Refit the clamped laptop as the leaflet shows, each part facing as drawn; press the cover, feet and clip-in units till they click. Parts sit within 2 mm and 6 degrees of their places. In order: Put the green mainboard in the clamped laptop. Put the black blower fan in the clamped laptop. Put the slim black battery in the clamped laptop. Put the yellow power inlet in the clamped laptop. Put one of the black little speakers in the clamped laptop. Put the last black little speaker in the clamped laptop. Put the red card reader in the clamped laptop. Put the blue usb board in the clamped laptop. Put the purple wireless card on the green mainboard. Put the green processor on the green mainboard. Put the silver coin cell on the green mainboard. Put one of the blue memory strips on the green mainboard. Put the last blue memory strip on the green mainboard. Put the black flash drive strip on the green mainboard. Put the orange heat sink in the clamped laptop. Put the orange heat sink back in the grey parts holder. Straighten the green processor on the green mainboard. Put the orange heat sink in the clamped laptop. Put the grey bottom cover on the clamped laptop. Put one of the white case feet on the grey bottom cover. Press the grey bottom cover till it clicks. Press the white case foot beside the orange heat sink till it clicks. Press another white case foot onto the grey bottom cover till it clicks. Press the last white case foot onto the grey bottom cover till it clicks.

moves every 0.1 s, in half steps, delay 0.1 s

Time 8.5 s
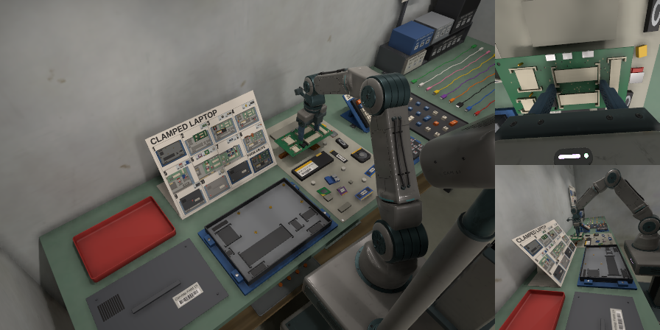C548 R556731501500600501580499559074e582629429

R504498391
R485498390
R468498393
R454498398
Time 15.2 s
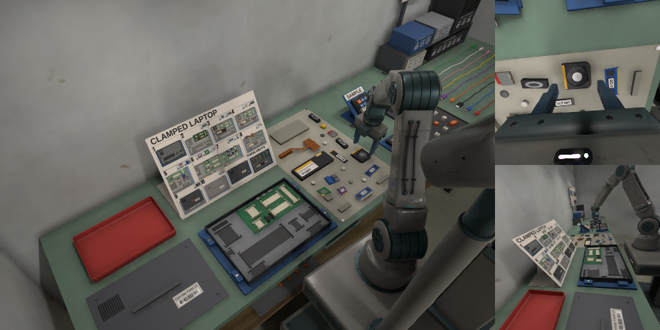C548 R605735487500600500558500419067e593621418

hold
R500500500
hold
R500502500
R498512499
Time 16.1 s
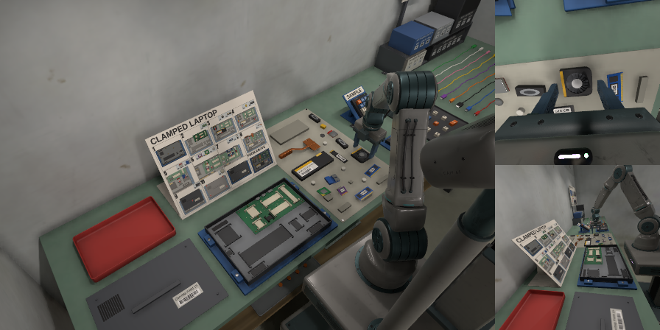C548 R606740487501600500558500418067e593624422

R500522500
hold
hold
hold
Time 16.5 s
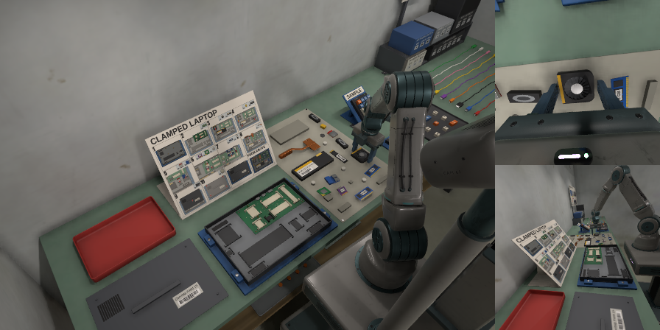C548 R606745487500600500558500418067e593626425

R500500500500500500460
R500500500500500500460
R500500500500500500460
R500500500500500500490
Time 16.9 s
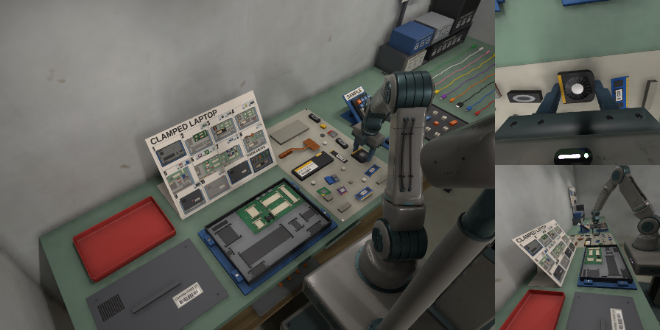C548 R606745487500600500558500418057e593625425

R500492500500500500490
R500478500500500500490e509490486
R495458497e507482472
R486438491e498474459
R465436476e486470446
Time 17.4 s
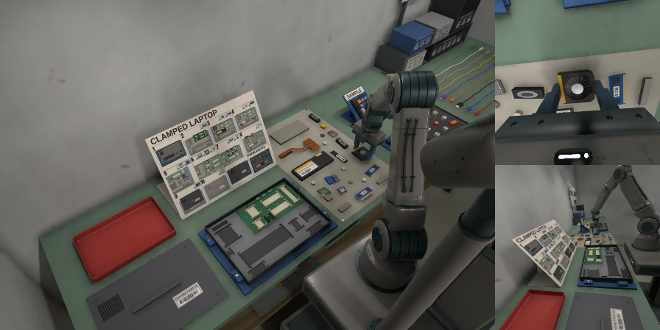C548 R605740487500600500558500418057e594624422

R439454457
R419476443
R408490437500498500500
R406498437
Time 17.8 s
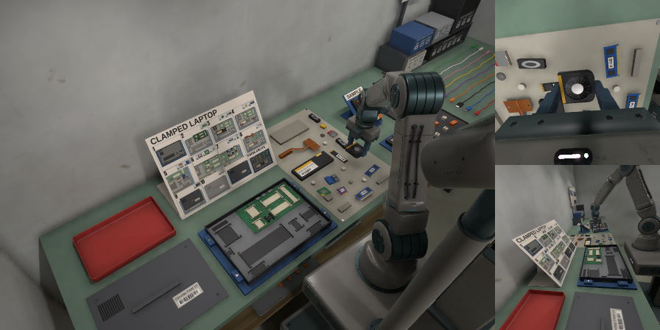C548 R594730479501600500558500418057e590617410

R406500437
R406500437
R407500435
R409500436499500502500
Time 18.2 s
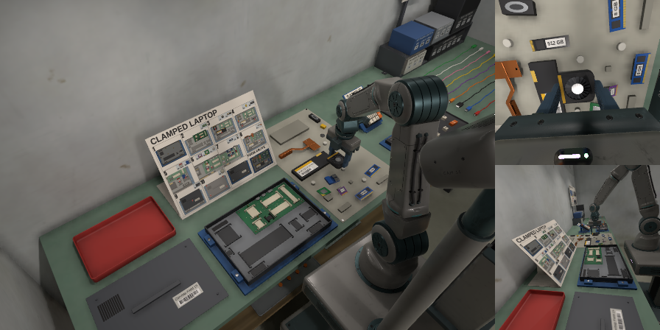C548 R574730465501600501558500419057e585614400

R408498437
R406498437
R407500435
R407500435
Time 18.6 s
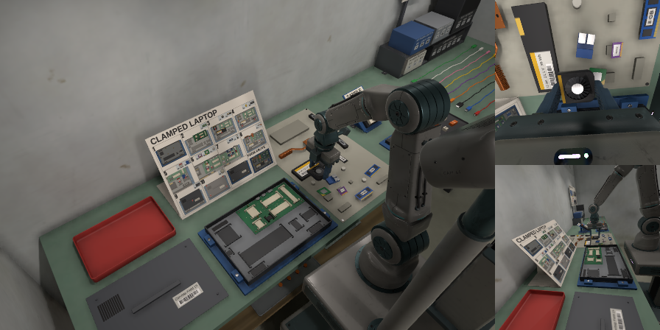C548 R554730451500600501558500419057e582612393

R406500437
R407500435
R409500436
R408500437499498502500
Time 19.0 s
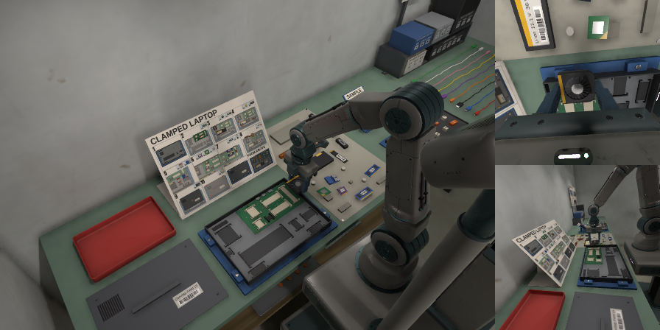C548 R535730438501600501558500419057e578612390

R406500437
R407500435
R409500436
R409500436
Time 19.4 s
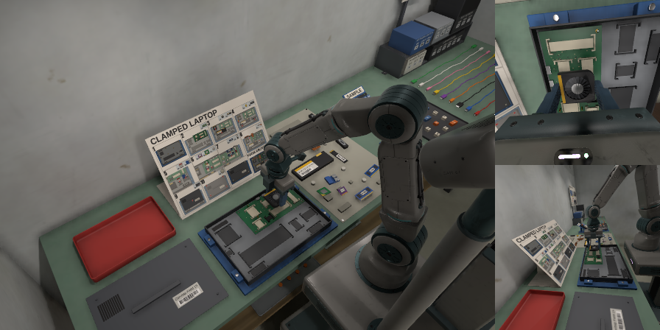C548 R515730424500600501559500419057e571614389

R409500436
R407500435
R407500435
R412506439e445524504
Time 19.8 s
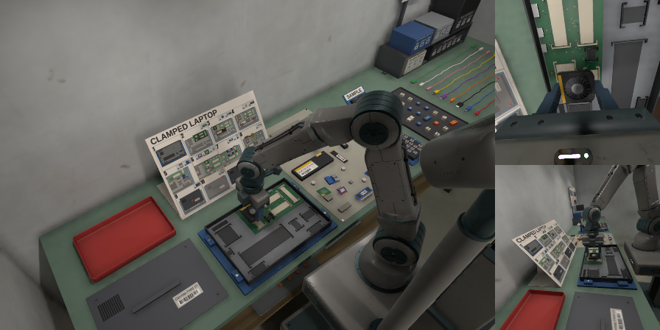C548 R495730411500600501559501419057e560617388

R420514445e442528505
R441526460
R470534479
R492528494
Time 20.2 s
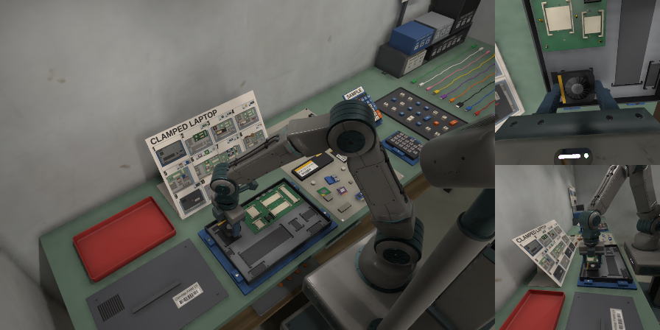C548 R479733399500600501559501419057e548622388

R500514500
hold
hold
R502500501498500499500
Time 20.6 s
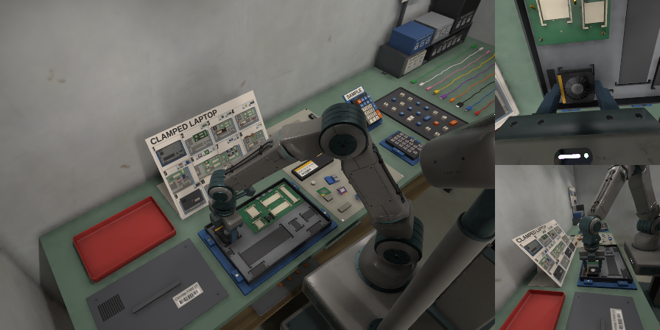C548 R478737398500600501559501419057e546624389

R504502502
R504504502
R502506501
R500508500
